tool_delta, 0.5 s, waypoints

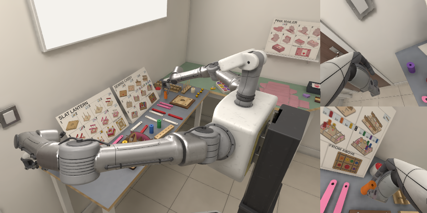R 62 837 1597, 0 100 0, -64 0 77, 12, tips 15 29 134, 17 68 135, 7 47 74, -11 44 65. L -521 747 671, 0 100 0, 98 0 -22, 6, tips 17 -34 123, 18 -67 124, 7 -47 80, -11 -43 71. Base. Camera 1720, 1 52 85, 100 -2 0

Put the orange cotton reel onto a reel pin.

R500500478500500500488t503533487i505468486m500501495r500502496 L500500500500500500499t500500500i500501500m500500500r500500500 B500500500
